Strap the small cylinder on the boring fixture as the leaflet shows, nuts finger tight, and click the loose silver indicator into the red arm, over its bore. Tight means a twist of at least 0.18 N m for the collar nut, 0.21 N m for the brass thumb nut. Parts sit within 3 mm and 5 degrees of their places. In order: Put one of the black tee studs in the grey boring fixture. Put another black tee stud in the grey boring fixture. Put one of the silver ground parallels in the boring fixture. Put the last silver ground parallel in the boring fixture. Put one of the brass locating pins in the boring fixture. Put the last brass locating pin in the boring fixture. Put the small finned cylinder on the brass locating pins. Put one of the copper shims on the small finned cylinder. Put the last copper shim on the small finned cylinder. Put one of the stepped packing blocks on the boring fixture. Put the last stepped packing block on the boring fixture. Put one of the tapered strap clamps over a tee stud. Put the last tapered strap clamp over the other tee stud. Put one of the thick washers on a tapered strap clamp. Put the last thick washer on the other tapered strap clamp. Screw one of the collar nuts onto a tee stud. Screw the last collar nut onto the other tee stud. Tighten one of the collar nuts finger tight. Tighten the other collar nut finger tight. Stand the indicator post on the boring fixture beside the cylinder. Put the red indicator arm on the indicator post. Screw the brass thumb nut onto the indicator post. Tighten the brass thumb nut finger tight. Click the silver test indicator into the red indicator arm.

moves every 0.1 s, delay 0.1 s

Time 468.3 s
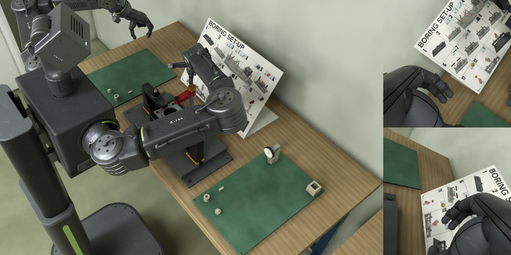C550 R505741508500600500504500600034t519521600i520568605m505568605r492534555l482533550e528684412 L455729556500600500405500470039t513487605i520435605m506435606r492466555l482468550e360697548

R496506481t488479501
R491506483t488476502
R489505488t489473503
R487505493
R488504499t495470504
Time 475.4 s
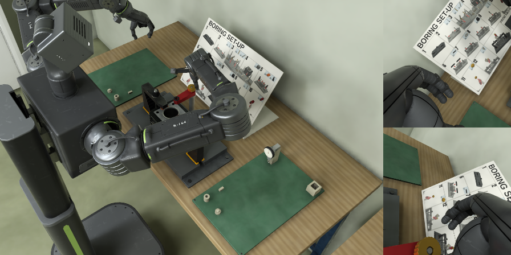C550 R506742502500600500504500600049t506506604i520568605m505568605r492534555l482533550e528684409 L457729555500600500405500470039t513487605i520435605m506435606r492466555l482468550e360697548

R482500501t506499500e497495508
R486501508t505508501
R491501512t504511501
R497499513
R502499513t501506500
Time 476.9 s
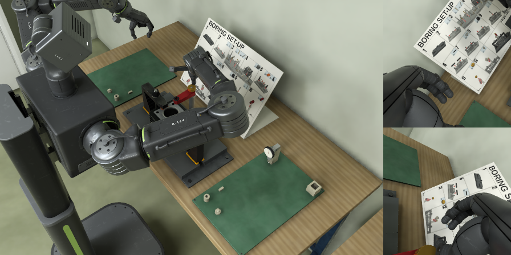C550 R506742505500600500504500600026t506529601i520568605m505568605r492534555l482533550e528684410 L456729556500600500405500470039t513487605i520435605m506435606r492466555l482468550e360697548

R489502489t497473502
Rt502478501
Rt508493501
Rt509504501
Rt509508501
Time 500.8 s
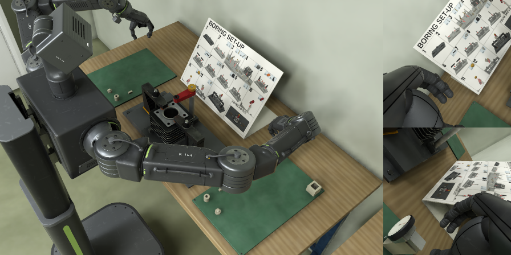C550 R579759455520597516439499579031t513518604i520561605m505561605r491534556l482533550e532704384 L456729556500600500405500470039t513487605i520435605m506435606r492466555l482468550e359697548

hold
R499507500
R499515500
R499525500
R499529499499500499500t500503500i500498500m500498500
R499528499t500505500i500496500m500495500
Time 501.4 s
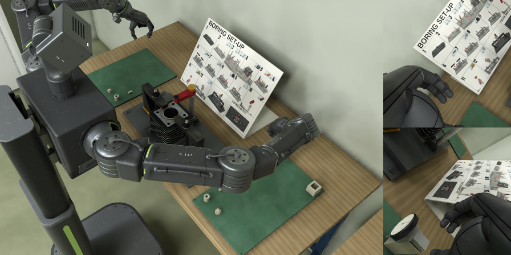C550 R579764455520597516439499579031t513518604i520561605m505561605r491534556l482533550e532707385 L456729556500600500405500470039t513487605i520435605m506435606r492466555l482468550e359697548

R498524499i500496500
R498515500t500504500i500496500m500495500
R498508499t500504500i500496500m500495500
R499503499t500504500i500496500m500495500
Rt500504500i500496500m500495500
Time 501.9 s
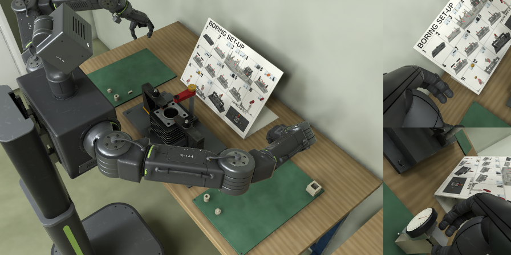C550 R579771455521597515439501579017t513524604i520555605m505554605r491534556l482533550e532710386 L456729556500600500405500470039t513487605i520435605m506435606r492466555l482468550e359697548

Rt500504500i500496500m500495500
Rt500499500i500495500m500501500
Rt500504499i500498500m500498499
Rt501514496i499495498m499493497r500500498l500500498
Rt502523491i498491496m499488495
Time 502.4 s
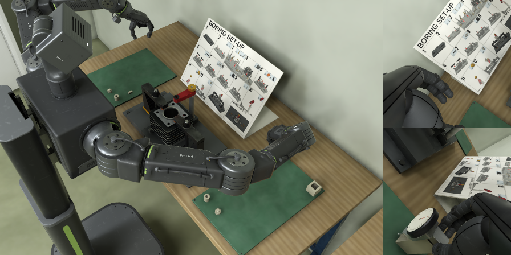C550 R579772455521597515439501579012t513526605i520551606m505551605r491534555l482533550e532710386 L456729556500600500405500470039t513487605i520435605m506435606r492466555l482468550e359697548

Rt503525489i498489495m499488494r500500497l501500498
Ri498488495m500487494l501501498
R499498499r500500498
R499494499t502523490r500500498l500500498
R499489499r500500498l500500498
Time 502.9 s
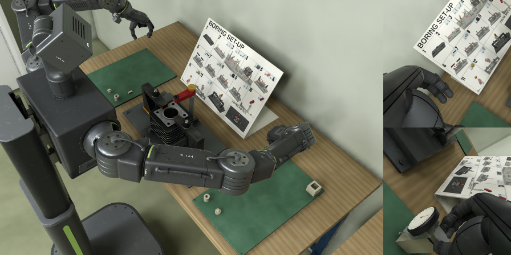C550 R579771455521597515439501579010t513528604i519551605m507551605r492534551l482533546e532710386 L456729556500600500405500470039t513487605i520435605m506435606r492466555l482468550e359697548

R499480499
R499473499m498487494r500500498l500500498
R499473500
R499477500
Rr500501498l500501499
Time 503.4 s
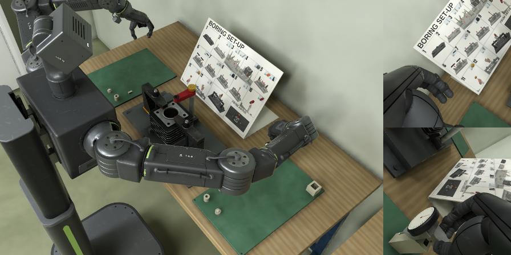C550 R579763455521597515439501579010t513528604i519551605m506551605r492534549l482533544e532707384 L456729556500600500405500470039t513487605i520435605m506435606r492466555l482468550e359697548

hold
hold
R499498499
hold
hold
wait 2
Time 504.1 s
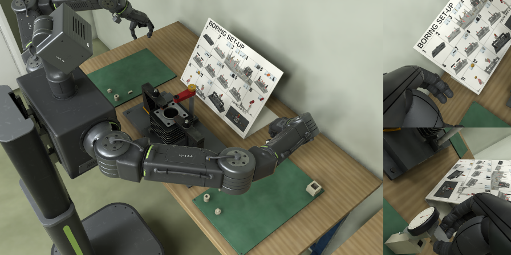C550 R579762455521597515439501579010t513528604i519551605m506551605r492535548l482534544e532706384 L456729556500600500405500470039t513487605i520435605m506435606r492466555l482468550e359697548

R498500500
hold
hold
R499499500
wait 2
R492496502501500501500e500495498
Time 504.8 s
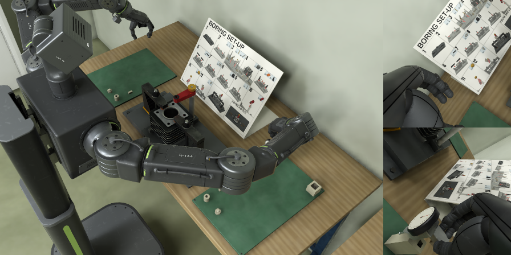C550 R579762456521597515439501579010t513528604i519551605m506551605r492535548l482534544e532706384 L456729556500600500405500470039t513487605i520435605m506435606r492466555l482468550e359697548

R482491506501500502500
R466483512501500503500
R451476517501499505500
R440471521501499506500
R434468523501499507500e496485485
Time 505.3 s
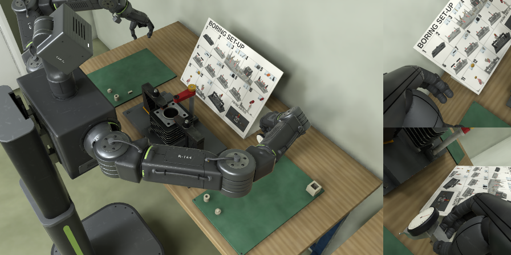C550 R566756460517597517439497579010t513528604i519551605m506551605r492535548l482534544e531702379 L456729556500600500405500470039t513487605i520435605m506435606r492466555l482468550e359698548

R432468524501499507500e497484490
R431467525501499507500e498482496
R431467525501499508500
R431467525501499508500
R431467525501499508500
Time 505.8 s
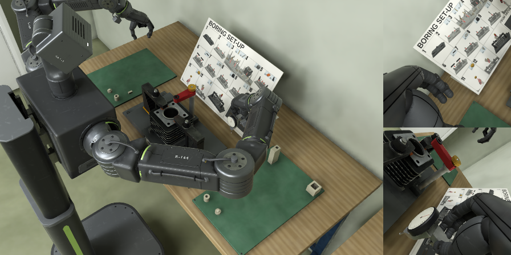C550 R540744470509598517438491578010t513528604i519551605m506551605r492535548l482534544e530696376 L456729556500600500405500470039t513487605i520435605m506435606r492466555l482468550e359697548

R431467525502499508500e500483510
R431467525502499508500e500479514
R430467525502499507500e500478517
R429471525501499507500e501481523
R429478525501499507500e501482527
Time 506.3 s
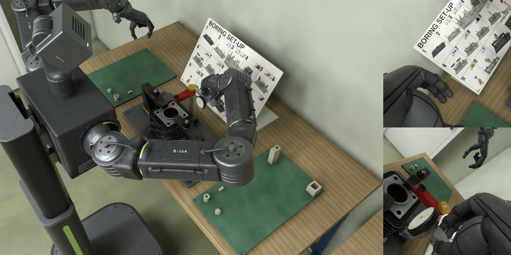C550 R514732480500598519439485578010t513528604i519551605m506551605r492535548l482534544e529688381 L456729556500600500405500470039t513487605i520435605m506435606r492466555l482468550e360697548

R432493524501499508500e501486530
R439509522501499507500
R455520515501499506500
R471523509
R485518503
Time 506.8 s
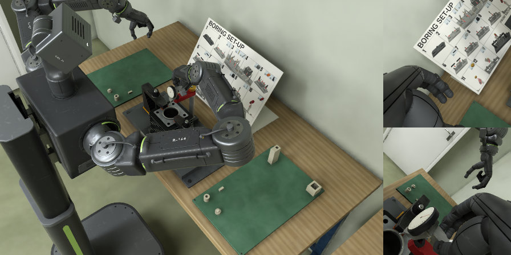C550 R492734487492598519440480577010t513528604i519551605m506551605r492535548l482534544e530685391 L456729556500600500405500470039t513487605i520435605m506435606r492466555l482468550e360697548

hold
hold
R499501499t501523491i499488496r500501499l500501499
hold
R500500499
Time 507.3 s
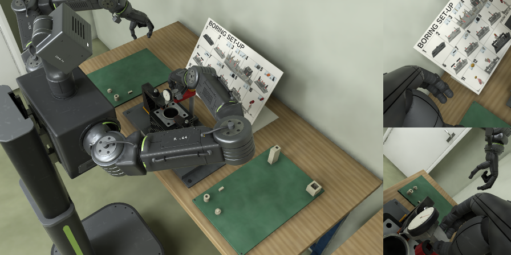C550 R491736488491598520439479577010t513528604i520551605m506551605r492535547l481535543e530686392 L456729556500600500405500470039t513487605i520435605m506435606r492466555l482468550e359697548

hold
hold
R500500498t502524490i498490496r500501500
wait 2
R500500499500501500500
R500500499499503500500
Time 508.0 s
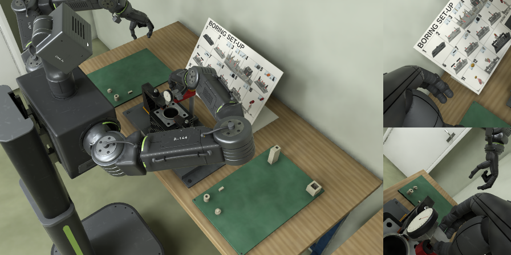C550 R491737488491598520440479577010t512527604i520551605m506551605r492536547l481535543e530686392 L456729556500600500405500470039t513487605i520435605m506435606r492466555l482468550e359697548

R499500500498505501500
R499501500497507501500
R499502501497506501500
R499503500
R499504500
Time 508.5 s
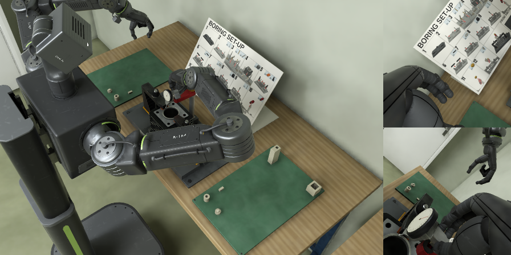C550 R491737488491598517445481581010t512527604i520551605m506551605r492536547l481535543e530684393 L456729556500600500405500470039t513487605i520435605m506435606r492466555l482468550e359697548

R500504499
hold
R501502498
R502501498
R503501498
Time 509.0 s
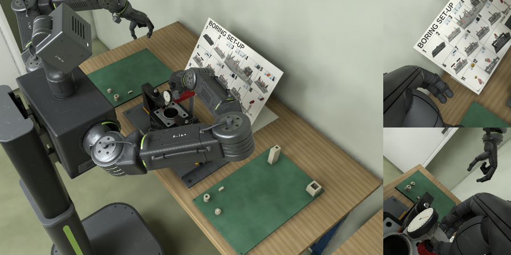C550 R491739488491598517446481582010t512527604i520550605m506551605r492536547l481535543e530684393 L456729556500600500405500470039t513487605i520435605m506435606r492466555l482468550e360697548

R503500498500500499500
R502500499500500496500e498491502
R500500499499500491500
R496500500498500487500
R494500500498500484500
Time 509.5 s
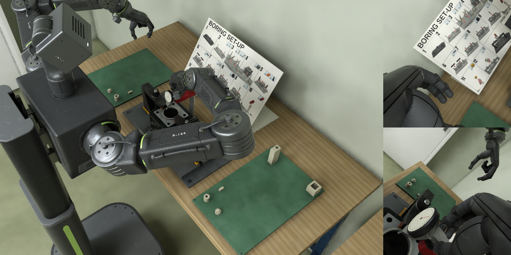C550 R492739488498599516445485582010t513527604i520551605m506551605r492536547l481535543e529680394 L456729556500600500405500470039t513487605i520435605m506435606r492466555l482468550e359697548

R493501500498500483500
R494501500498500484500t503524490
R494502499498500487500
R495502499499500491500
R497503498500499495500
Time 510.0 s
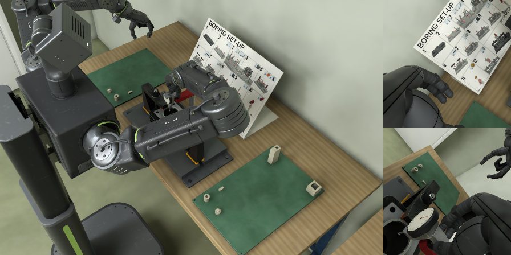C550 R490740488517598514443498582010t513527604i520551605m506550605r492536547l481535543e523668401 L456729556500600500405500470039t513487605i520435605m506435606r492466555l482468550e360697548

R499503498500498498500
hold
hold
hold
hold
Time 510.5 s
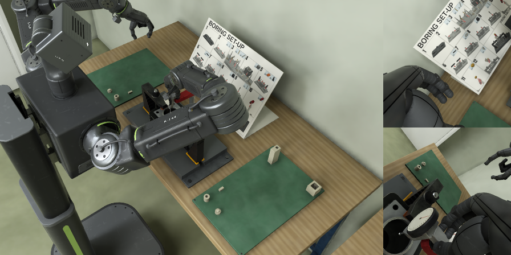C550 R490741488518597514441499581010t513527604i520551605m506550605r492536547l481535543e523668401 L456729556500600500405500470039t513487605i520435605m506435606r492466555l482468550e360697548

Rt504529486i498487495m498485492
R499500499500499499500t505536480i497483493m498481490
R499501499500498499500t505537478i497482492
R499503499500497498500i497481491
R499504499500497498500i498480491m499480489e499500504
R499504499i497481491e499500504
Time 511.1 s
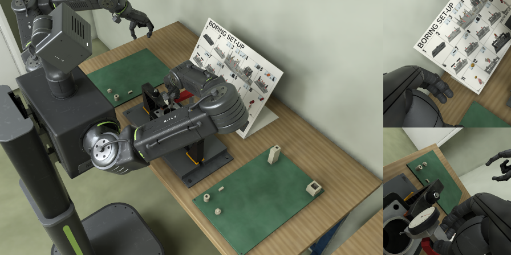C550 R490741488519597514440500580009t514528604i522551605m506551605r492536547l481535543e523668402 L456729556500600500405500470039t513487605i520435605m506435606r492466555l482468550e360697548

R499505498i494483493m498479488e499500504
R499506498e501501503
R500507498i496482492e501502504
R501508499t505536479i498479490e501503504
R502509499e501503504
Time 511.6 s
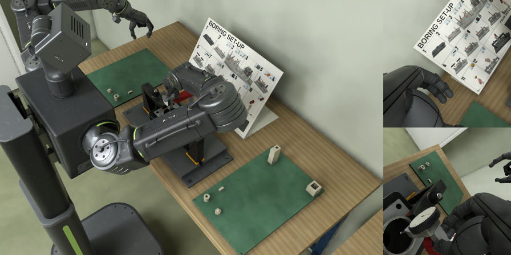C550 R489742488520597515439500579009t514529604i521551605m505550605r492536547l481535543e523668403 L456729556500600500405500470039t513487605i520435605m506435606r492466555l482468550e360697548

R502510500i495482492m499481489
R502511499
hold
Rt504538478i496481491m499482490
hold
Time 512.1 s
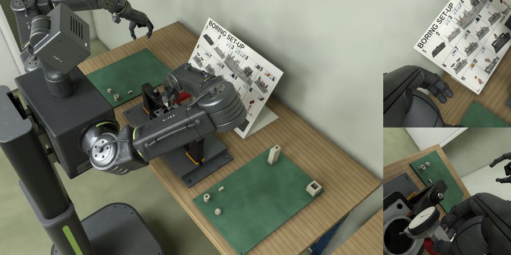C550 R489743488520597516438500579009t513528604i519550605m505549604r492536547l481535543e523668403 L456729556500600500405500470039t513487605i520435605m506435606r492466555l482468550e360697548

hold
R503507500
R503506500
R503504500
R503502499
R503500499
R502499499
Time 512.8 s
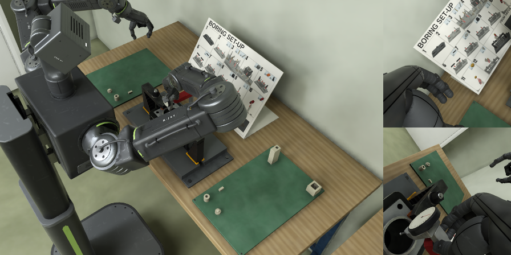C550 R489743488520597515438500579009t513528604i519550605m505549604r492536547l481535543e523668403 L456729556500600500405500470039t513487605i520435605m506435606r492466555l482468550e360697548

R502498499
R501497499
R500497499
hold
hold
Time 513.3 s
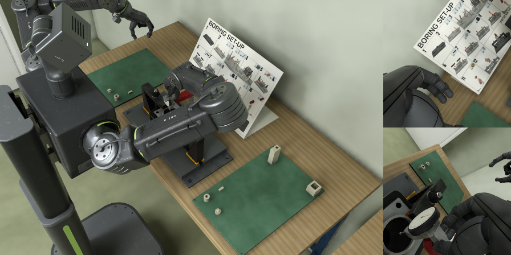C550 R490742488520597515439501579009t513528604i519550605m505549604r492536547l481535543e523668402 L456729556500600500405500470039t513487605i520435605m506435606r492466555l482468550e360697548

hold
R499497498
hold
hold
R499497498
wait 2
R499498498500499500500
R499499497500498500500
R500499497
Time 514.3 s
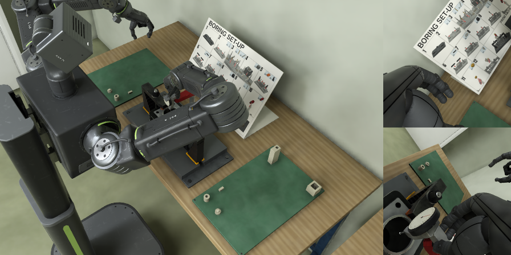C550 R490742488519597515438500578009t513528604i519550605m505550605r492536547l481535543e523668402 L456729556500600500405500470039t513487605i520435605m506435606r492466555l482468550e359697548

R500500496500498500500
hold
hold
R500499498500499500500
hold
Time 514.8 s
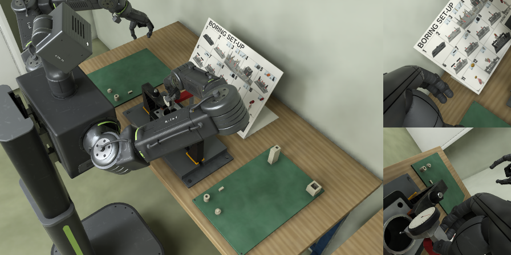C550 R490742488519597515436500577009t514528604i519550605m505549605r492536547l481535543e524669401 L456729556500600500405500470039t513487605i520435605m506435606r492466555l482468550e359697548

hold
hold
hold
Rt503530486i498485494m499485492
R499499498500499500500t501511497i500495499m500495498
Rt500499500i500501500m501500500
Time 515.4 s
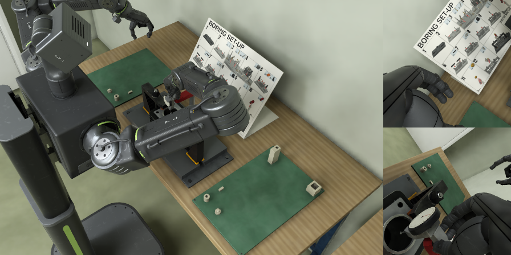C550 R490742488519597515436500577010t513527604i518551605m503549605r492536547l481535543e524670401 L456729556500600500405500470039t513487605i520435605m506435606r492466555l482468550e359697548

Rt500499500m501501500
Rt500499500i500502500m500502500
Rt500499500i500502500m500502500
Rt500494499i500506500m500506500r500499501l500500501
Rt499492500i500509500m500509500r500500503
R500500499i501507500r500498505l501498504
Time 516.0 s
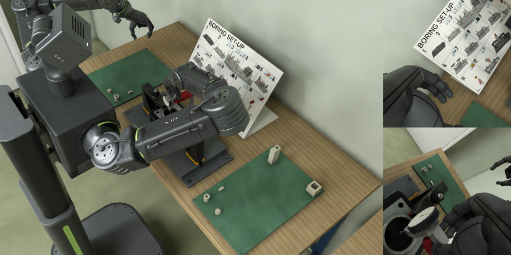C550 R490742488519597515435500576020t514522604i519556605m505555605r492536548l481535543e524670401 L456729556500600500405500470039t513487605i520435605m506435606r492466555l482468550e359697548

R500499499t499497500i501503500m500504500r500499503l501498505
R500493499500501500500r500498503
R499485498r500499503
R500472498r500499503l500500501
R501463494500502500500l500500501e495490485
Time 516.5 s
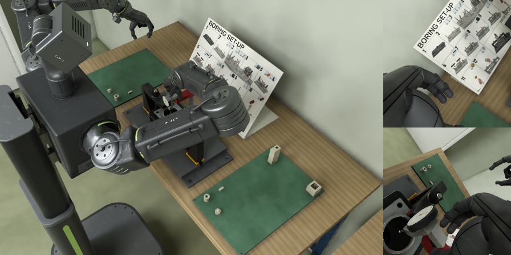C550 R490738488519597515436500577030t513518604i520561605m505561605r492533554l482533548e524669400 L456729556500600500405500470039t513487605i520435605m506435606r492466555l482468550e359697548

R508461480498506502500r500500502l500500501e496492469
R516466464497510505500l500500501e496497452
R524474448496514507500l500500501e497507436
R530481438495517509500e495515428
R532485433495519510500
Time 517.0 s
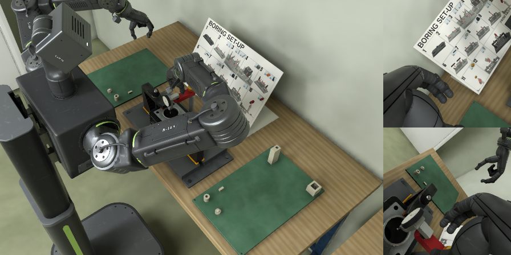C550 R495727478516598511444500583030t513518604i520561605m505561605r492533556l482533550e523669381 L456729556500600500405500470039t513487605i520435605m506435606r492466555l482468550e359697548

R532487431495520510500
R532488432495519510500
R530489435495518510500
R525491446496515509500
R518494459497511507500
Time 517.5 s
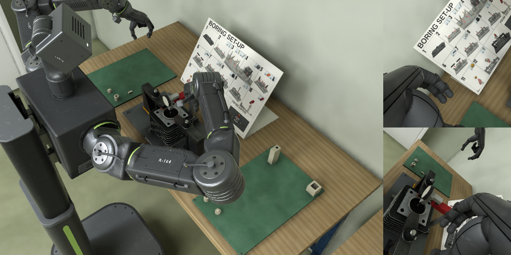C550 R508722452505600503467499594030t513518604i520561605m505561605r492533556l482533550e517683354 L456729556500600500405500470039t513487605i520435605m506435606r492466555l482468550e360697548

R511497475498507504500
hold
hold
R500499498
hold
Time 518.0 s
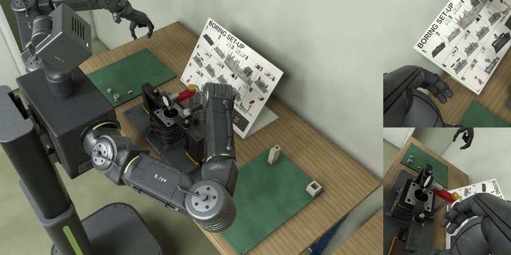C550 R512721444500600501475499597030t513518604i520561605m505561605r492533556l482533550e515688349 L456729556500600500405500470039t513487605i520435605m506435606r492466555l482468550e360697548

hold
hold
hold
hold
hold
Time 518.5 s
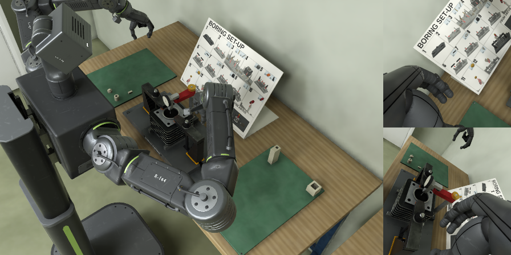C550 R512721444500600501475499597030t513518604i520561605m505561605r492533556l482533550e515688349 L456729556500600500405500470039t513487605i520435605m506435606r492466555l482468550e360697548

hold
hold
hold
hold
hold
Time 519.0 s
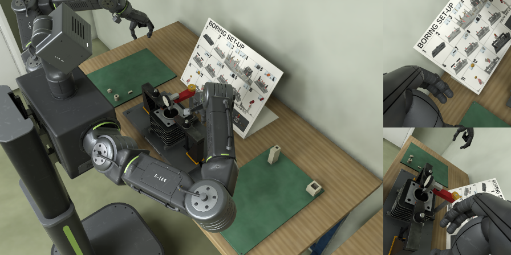C550 R512721444500600501475499597030t513518604i520561605m505561605r492533556l482533550e515688349 L456729556500600500405500470039t513487605i520435605m506435606r492466555l482468550e360697548

done
